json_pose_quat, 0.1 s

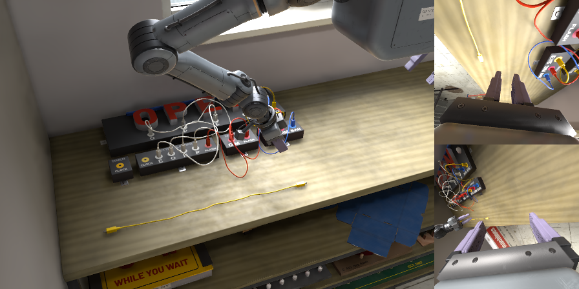R 210 -319 240, 13 51 -85, -18 -83 -53, 94. L 211 151 85, 6 -49 -87, 96 -20 18, 25. Base. Camera -694 687 897, 74 -27 -62, -34 -94 0
{"right": {"position": [0.210, -0.319, 0.240], "rotation": [0.273, -0.955, 0.105, -0.040], "gripper": 0.094}, "left": {"position": [0.211, 0.151, 0.085], "rotation": [0.221, 0.762, 0.594, -0.133], "gripper": 0.025}, "base": [0.000, 0.000, 0.000]}

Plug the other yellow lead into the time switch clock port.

{"left": {"position": [0.182, 0.142, 0.062], "rotation": [0.243, 0.725, 0.614, -0.197]}}
